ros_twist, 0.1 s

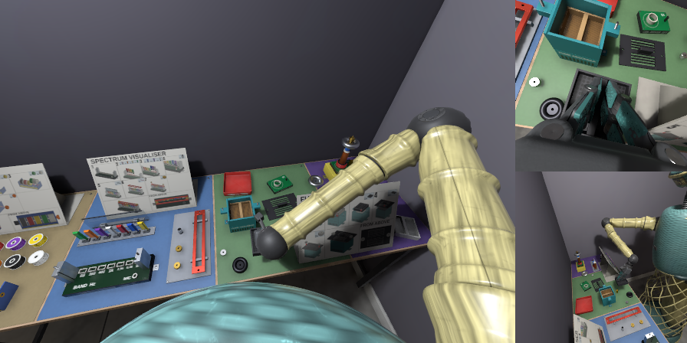R 487 20 138, 51 12 -85, 23 -97 0, 11. Base. Head 6 46. Camera 130 7 851, 69 7 -72, 10 -99 0

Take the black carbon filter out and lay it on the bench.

twist: {linear: {x: -0.045, y: -0.107, z: -0.196}, angular: {x: -0.03, y: -0.02, z: -0.07}}
gripper: {position: 0.000}
cmd_vel: {linear: {x: 0.000, y: 0.000}, angular: {z: 0.00}}
head: {pan: 0.00, tilt: 0.00}
